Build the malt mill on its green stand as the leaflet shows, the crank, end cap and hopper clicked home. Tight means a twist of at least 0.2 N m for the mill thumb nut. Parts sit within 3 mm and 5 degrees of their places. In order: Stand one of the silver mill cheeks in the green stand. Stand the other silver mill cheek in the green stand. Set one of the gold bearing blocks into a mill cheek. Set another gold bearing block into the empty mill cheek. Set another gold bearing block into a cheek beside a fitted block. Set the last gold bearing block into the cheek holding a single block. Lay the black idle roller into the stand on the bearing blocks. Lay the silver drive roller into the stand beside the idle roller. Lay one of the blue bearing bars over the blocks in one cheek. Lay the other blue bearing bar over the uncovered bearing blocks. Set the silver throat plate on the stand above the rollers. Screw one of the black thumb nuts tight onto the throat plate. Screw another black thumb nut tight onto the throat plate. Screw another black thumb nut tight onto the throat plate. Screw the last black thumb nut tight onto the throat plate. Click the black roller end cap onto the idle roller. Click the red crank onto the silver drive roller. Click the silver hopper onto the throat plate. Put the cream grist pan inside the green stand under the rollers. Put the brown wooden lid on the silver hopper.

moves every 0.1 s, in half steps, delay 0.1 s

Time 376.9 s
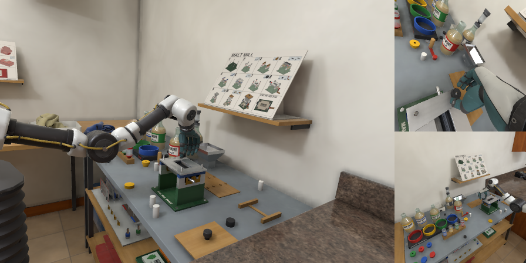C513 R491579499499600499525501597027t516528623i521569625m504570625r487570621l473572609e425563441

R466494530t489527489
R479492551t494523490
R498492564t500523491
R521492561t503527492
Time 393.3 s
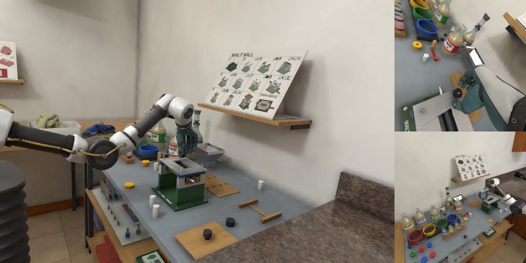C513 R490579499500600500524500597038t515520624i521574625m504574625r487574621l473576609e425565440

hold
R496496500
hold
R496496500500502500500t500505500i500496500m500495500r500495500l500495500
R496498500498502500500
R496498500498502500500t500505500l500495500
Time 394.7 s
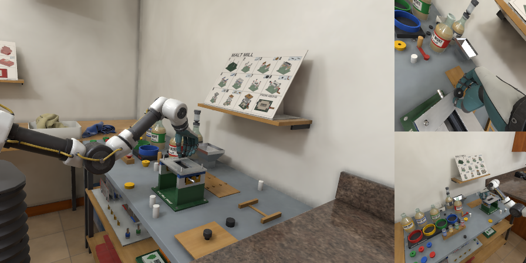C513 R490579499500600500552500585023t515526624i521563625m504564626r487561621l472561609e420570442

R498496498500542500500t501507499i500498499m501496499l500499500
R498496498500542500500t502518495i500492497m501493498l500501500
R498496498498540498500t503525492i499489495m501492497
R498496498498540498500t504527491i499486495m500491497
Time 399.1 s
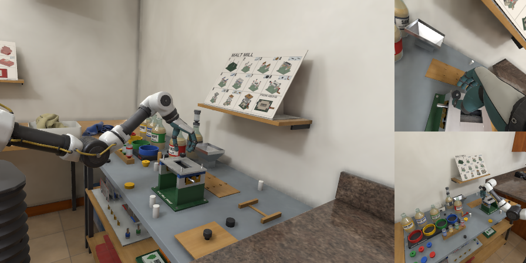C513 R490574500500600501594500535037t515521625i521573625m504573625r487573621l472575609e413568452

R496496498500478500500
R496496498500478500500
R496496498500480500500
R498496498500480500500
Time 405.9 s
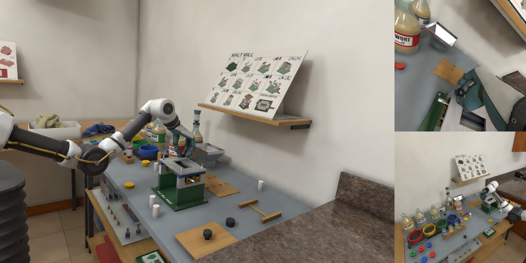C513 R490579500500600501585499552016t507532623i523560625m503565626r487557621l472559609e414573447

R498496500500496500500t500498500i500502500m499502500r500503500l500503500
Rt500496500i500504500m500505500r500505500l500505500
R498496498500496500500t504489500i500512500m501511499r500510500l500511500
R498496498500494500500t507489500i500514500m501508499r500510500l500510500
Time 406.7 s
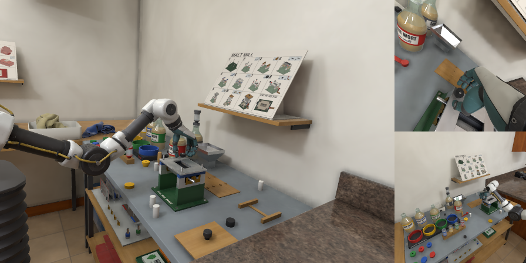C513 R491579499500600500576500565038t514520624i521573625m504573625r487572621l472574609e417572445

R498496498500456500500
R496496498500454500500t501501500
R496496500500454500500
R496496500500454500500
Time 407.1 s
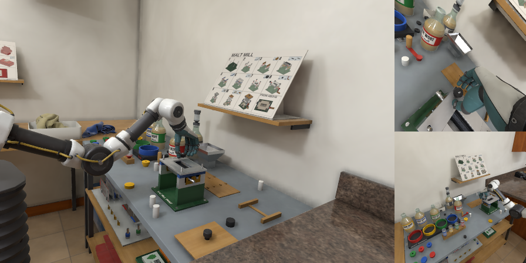C513 R491579499500600499553500585036t515521624i521572625m504572625r487573621l472574609e421570442

R496496500500454500500
R498496498500456500500
R496496498502466500500
hold
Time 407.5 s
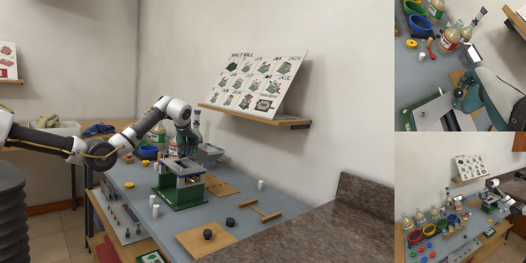C513 R491579499500600499528501596036t515521624i521572625m504572625r487573621l472574609e424566441

hold
R496496500500500500500
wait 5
R496496502
hold
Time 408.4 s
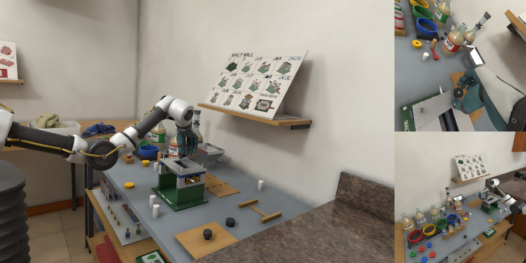C513 R490579499500600500524500597036t515521624i521572625m504572625r487573621l472574609e425565440

hold
hold
Rt500505500i500495500m500495500r500495500l500495500
R496496498500502500500
Ri500495500m500495500l500495500
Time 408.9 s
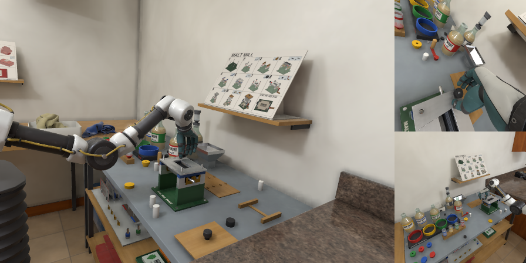C513 R490579499500600500524500597032t515523624i521570625m504570625r487571621l472572609e425565440

R496496498500506500500t500504500i500495500m500495500r500495500l500495500
R498496498500516500500t500504500i500495500m500495500r500495500l500495500
R496496500500526500500t500501500i500495500m500495500l501494500
R496496500500534500500t500499500i500495500m500495500r500495500l501494500
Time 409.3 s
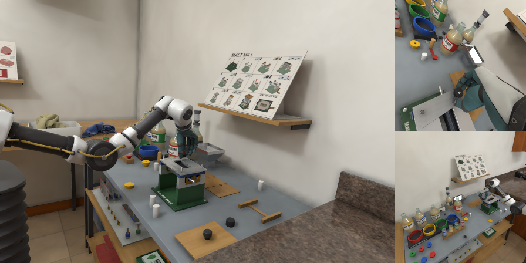C513 R490579499500600500531500595022t515527625i521564626m504564625r487565621l472566609e424567440

R496496500500538500500t500501500i500499500m500499500r500494500l500495500
R498496498500542500500t501518495i499492497m500496498
R498498498500542500500t503533487i499484493m500492496
R498496498500540498500t506543479i498478490m501487494
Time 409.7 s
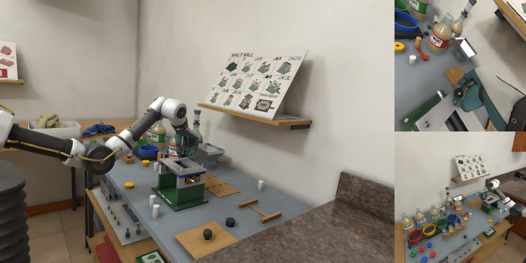C513 R490579499499600500555500583019t514529624i521561625m504563626r487559621l472560609e420571442

R500496498498540498500t507540480
R502496498498542500500t508540480i499478491m501485494r500498500l500499500
R504496494498540500500t511540480m500484493
R506496494500532498500t513541480
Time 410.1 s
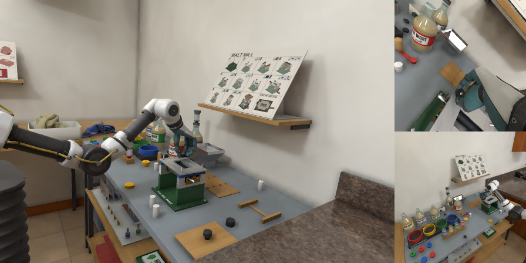C513 R490579500499600500575500566017t509530623i521559625m504565626r487557621l472560609e416572446

R502496496500522498500
R502496496498518498500t514540480m501484493
R504496496498516500500
R504496496498514500500
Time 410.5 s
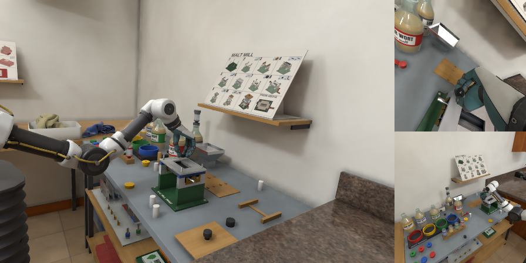C513 R490579499500600500584500554015t508532623i524559625m503564626r487556621l472559609e415573447

R504496496500514500500t516540479
R504496496500516498500
R502496496498516498500t518540479
R498496498500496500500
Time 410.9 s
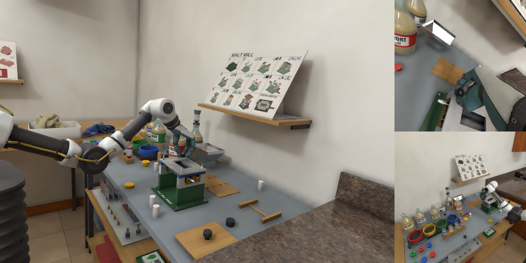C513 R490579500500600501589500546015t507531623i524558625m503564625r487556621l472559609e413573449

Rt520540479
hold
hold
Rt520540478i496479490
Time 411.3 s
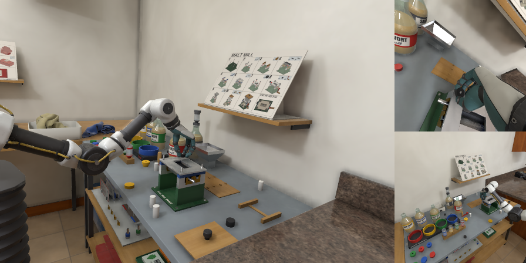C513 R490579500500600501587500549015t508532623i524558625m503564626r487556621l472559609e414573448

R496496500500500500500
hold
Rt521541478i497479490
hold
Rt516532486i497484493m501487495
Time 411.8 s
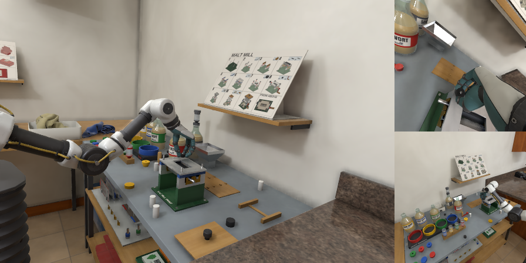C513 R490579500500600501586500550015t508532623i523559625m503564626r487556621l472559609e414573448

R498496500t506511497i498495498m500495498
Rt499499500i499501500m500501500r500501500l500501500
R500496500498504500500t500497500i500503500m500503500r500504500l500504500
Rt501495500i500505500m500505500r500506500l500506500
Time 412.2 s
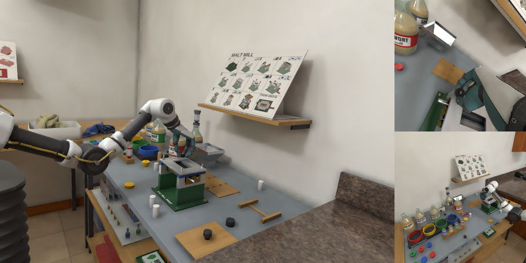C513 R490579500499600501587500550018t507530623i523560625m503566626r487557621l472560609e414573448

R498482498t505488500i499514500m500512499r500513500l500515500
R498470498t508488501i498515500m501507500
R496460498t506494501i498509500m501503500r500511500l500510500
R494462500500498500500t503500501i499502500
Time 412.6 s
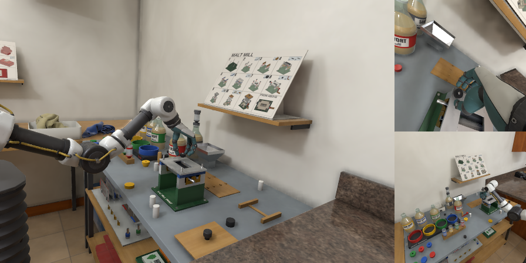C513 R490576499499600500587500549041t513518624i522574625m503575625r487569621l472574610e415570449

R492472504498488502500
R490488509496474502500
R489500513496458504500
R483502517496444504500
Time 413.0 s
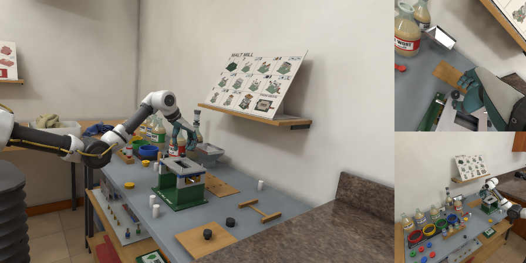C513 R489572501498600499581502558039t514520625i522574625m504574625r487574621l472576610e417567449

R481500517498436502500t501501500
R479496517500434500500
R479492515504438498500
R481490513506446498500
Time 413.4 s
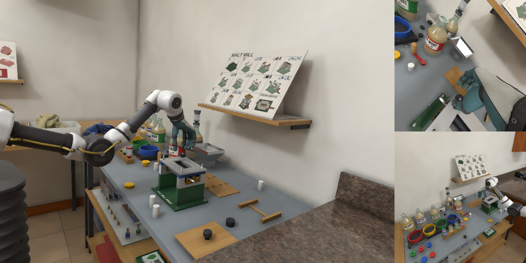C513 R486573504498600496549504587038t515520625i522574625m504574625r487574621l472576610e420564447

R484490509506458498500
R488492507504470498500
R492494504504484498500
hold
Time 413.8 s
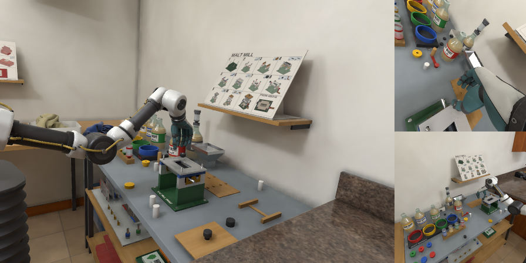C513 R484572506500600499525501597038t515521625i522574625m504574625r487574621l472576610e421562446

hold
hold
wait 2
R498496496
hold
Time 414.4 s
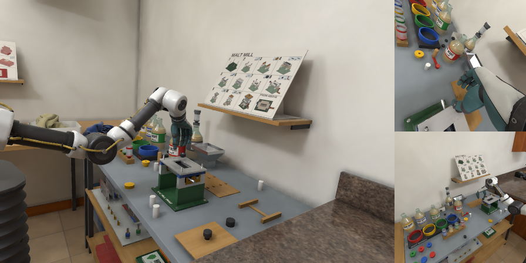C513 R484572506501600500524500597038t515521625i522574625m504574625r487574621l472576610e422562446

hold
hold
B500501499
B504507492
B511519478
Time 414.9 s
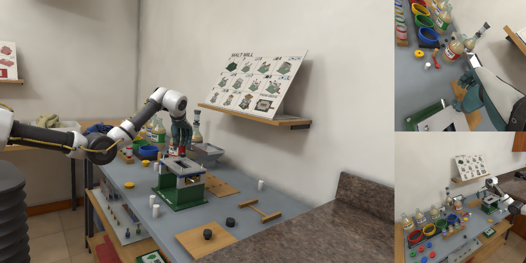C513 R484572505501600500524500597038t515521625i522574625m504574625r487574621l472576610e421562446

R496496506498500500500 B520532463
R493498512 B526542452
B529547447
B529548446
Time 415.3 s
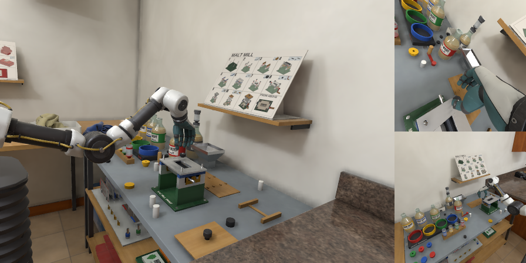C513 R487571503500600500533500594038t515521625i522574625m504574625r487574621l472576610e419562450

B527543450
B522535458
R500496492 B515524471
B507512486
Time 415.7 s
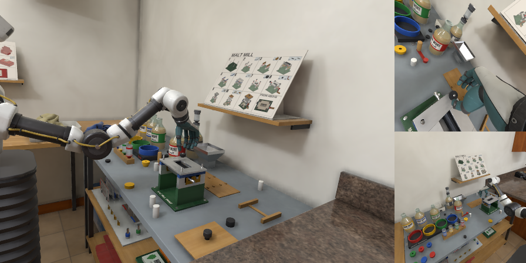C513 R491572499500600499547501588038t515521625i522574625m504574625r487574621l472576610e416562455

hold
hold
hold
hold
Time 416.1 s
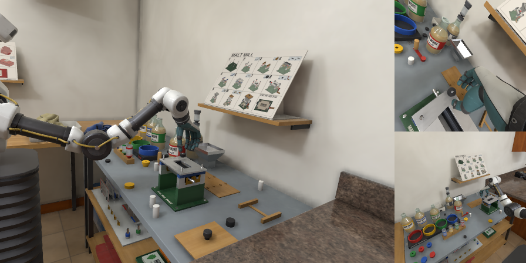C513 R492572496500600500549500587038t515521625i522574625m504574625r487574621l472576610e416562456

hold
hold
hold
hold
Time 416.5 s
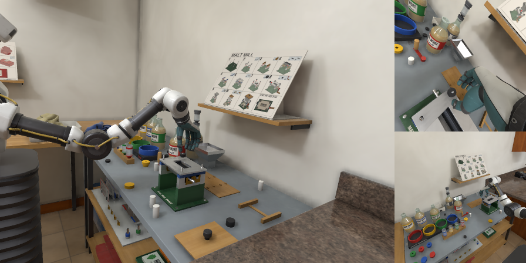C513 R492572497500600499549501587038t515521625i522574625m504574625r487574621l472576610e416562456

hold
hold
R492506504
R488516509
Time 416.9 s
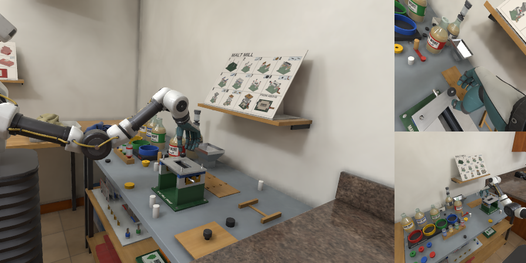C513 R492572497500600499549500587038t515521625i522574625m504574625r487574621l472576610e416562456

R488524509
R492522506502500500500
R494520504
R496516500
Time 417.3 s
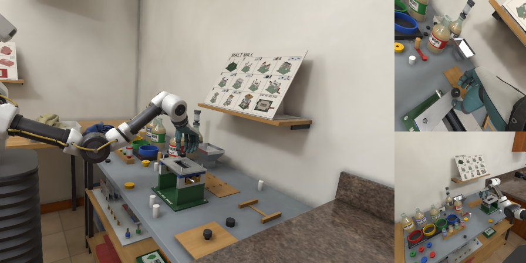C513 R490577499500600500549500587038t515521625i522574625m504574625r487574621l472576610e414566456

R496510500
hold
hold
hold
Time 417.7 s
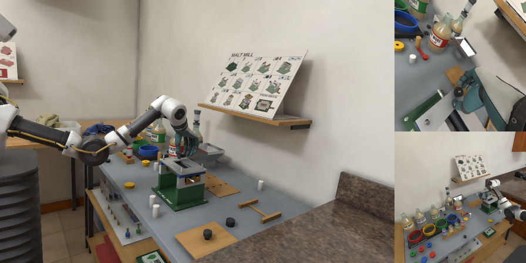C513 R490579499500600500549500587038t515521625i522574625m504574625r487574621l472576610e414567456

hold
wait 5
R495496518t500503500i499496501m500496500r500497500l501496500
R492498536
R497496546t500505499i500499500m500499499r500497500
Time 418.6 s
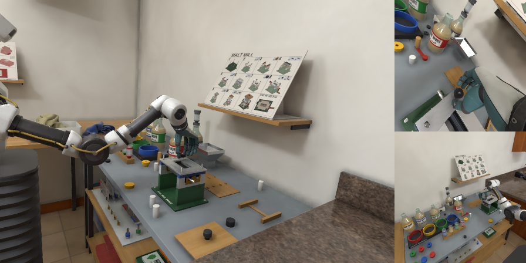C513 R490579500500600500549500587035t515522625i521572626m504572626r487572621l472574610e414567456

R508496542t501515497i500495499m500497499r500495500l500496500
R522496531t502509499i500499500m500499500r500499500l500500499
R533498520t503515499l500501500
R536498502t501522498r500502500l500502500
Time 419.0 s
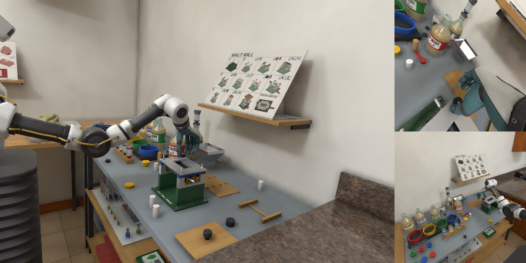C513 R493579505499600499549501587051t518503625i521569626m504569625r487569621l473572609e414559461

R529498484t498530498m500501500
R513498473t494536497
R498498470t493538496
R483498481t491538494
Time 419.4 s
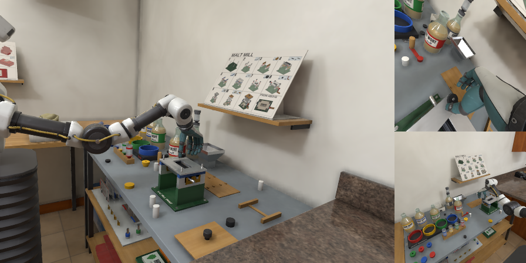C513 R495579502499600500549501587045t526510625i521569626m504570625r487570621l473573609e416558460

R474498495t490534492
R473498514t488529492
R478496529t489526491
R492496542t492524492
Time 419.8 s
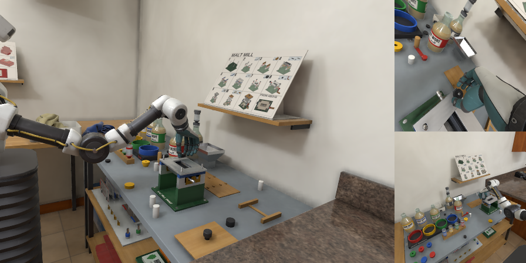C513 R490579501500600499549501587030t513525624i521569626m504570625r487570621l473573609e413566458

R507496548t496524492
R526496541t500527492
R538496528502498498500t503533491
R541496510t503540491
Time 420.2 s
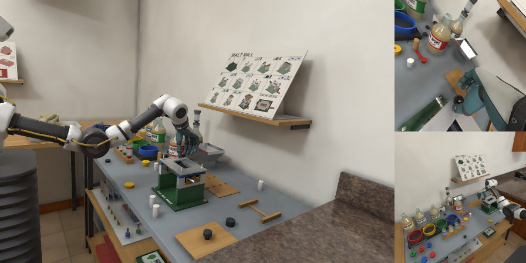C513 R492579504499600499550502587047t513508625i521569626m504570625r487570621l473573609e414560461

R536496492t500546489
R519496481t496548488
R503498478t492548487
R487496487t490545486
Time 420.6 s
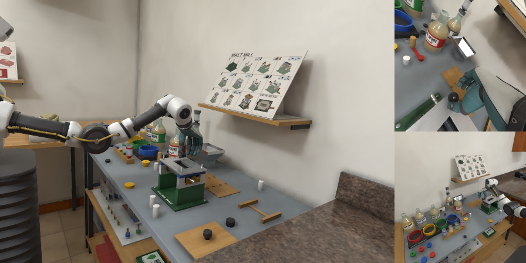C513 R494579500499600499549501587038t522517625i521569626m504570625r487570621l473573609e415560458

R478496501t489539486
R477494519t489534487
R482494535t492530488
R497494546t496528489
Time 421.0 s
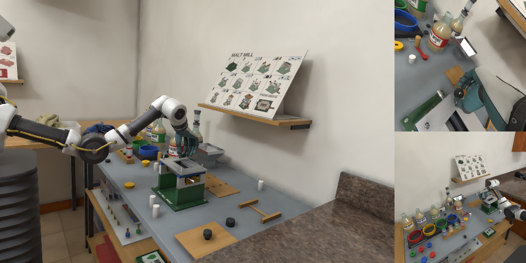C513 R490579500500600499550501587028t509527623i521569626m504570625r487570621l473573609e413566458

R511494551t500527490
R526494545t503530491
R540494534t505534491
R541494512t505539491
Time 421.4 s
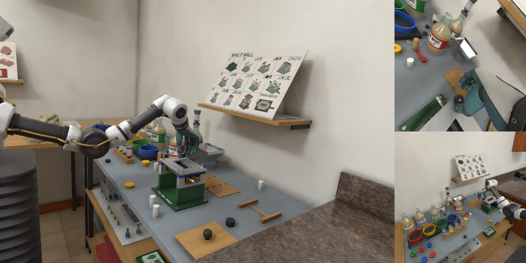C513 R492579504499600498550502587044t508511624i521569626m504570625r487570621l473573609e413563461

R534496494t502544490
R519496483t498546489
R503496480t494546488
R487498487t491544488
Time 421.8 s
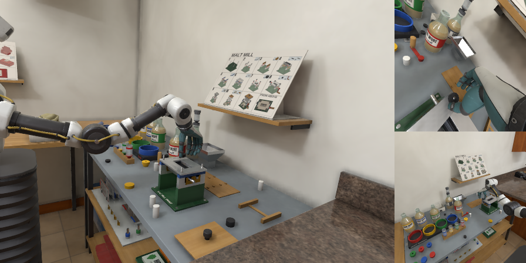C513 R494579501499600499549502587042t521513625i521569626m504570625r487570621l473573609e416558460

R478496499t490539488
R477494517t490533488
R482494535t493529489
R495494546
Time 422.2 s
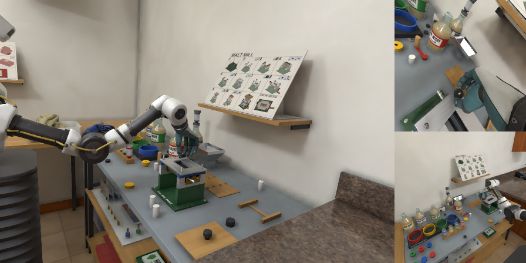C513 R490579500500600499550501587029t509526623i521569626m504570625r487570621l473573609e413566458

R509494550t501528490
R526494545t504530491
R540494534t506534491
R543494514t506539491
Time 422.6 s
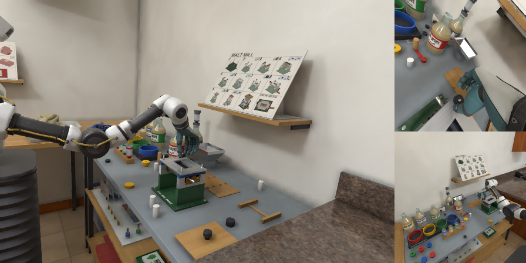C513 R493579504499600498550502587047t511508625i521569626m504570625r487570621l473573609e414560461

R538496494t503544490
R523496479t498547489
R504498472
R483498477t490544488
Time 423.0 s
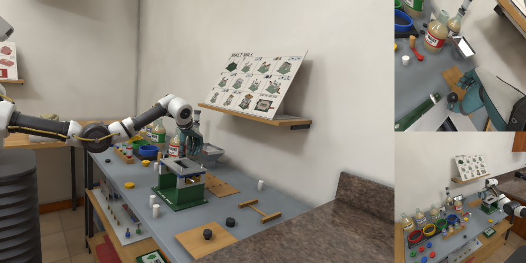C513 R495579501499600499549502587042t522513625i521569626m504570625r487570621l473573609e416557460

R462498496t495533488
R449496517t501510495
R452494535t500497502
R475494549t506488507
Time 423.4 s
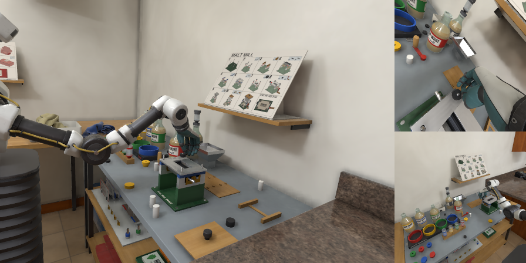C513 R491579501501600500549500587000t504555612i521569626m504570625r487570621l473573609e414567457

R501496552t506483509
R536496534t505478508
R551498511t504480506
R547498479
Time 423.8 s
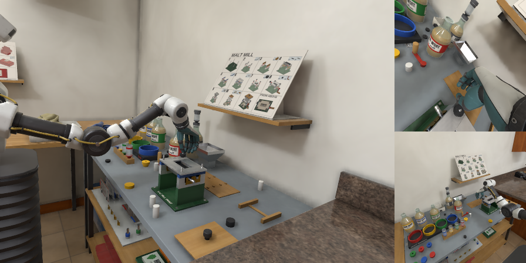C513 R493579509500600499549501587020t513535622i521569626m504570625r487570621l473573609e413561463

R532496458t501490502i500503500m500502500r500503500l500502500
R507496448
R481496449t500492501r500502500
R456498468t500494500
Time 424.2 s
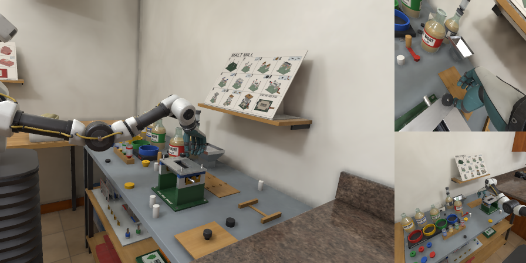C513 R498579502500600500549500587034t515523624i521572626m504572625r487573621l473574609e417555459

R447496489t500498500
R460498500
Rt500501500
R494498500t500501500
